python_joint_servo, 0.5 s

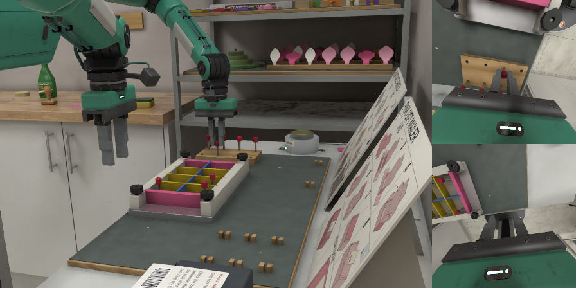R joints 88 25 -114 129 -108 72 -73, 361 -59 999, 0 0 -100, 0 -100 0, 40. L joints 65 81 -104 115 67 -57 -49, 389 451 896, 1 -1 -100, -100 0 -1, 13. Torso joints 790. Base. Camera 800 -799 1231, -31 92 -25, 95 31 -4
right.servo_j([1.529, 0.439, -1.984, 2.244, -1.884, 1.259, -1.279])
right.gripper.move(0.040)
left.servo_j([1.139, 1.414, -1.822, 2.014, 1.172, -0.992, -0.847])
left.gripper.move(0.013)
torso.move(0.790)
base.move(0.000, 0.000, 0.000)

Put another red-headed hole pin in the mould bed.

right.servo_j([1.529, 0.439, -1.984, 2.245, -1.885, 1.259, -1.278])
left.servo_j([1.182, 1.466, -1.773, 2.086, 1.216, -1.078, -0.861])
left.gripper.move(0.010)
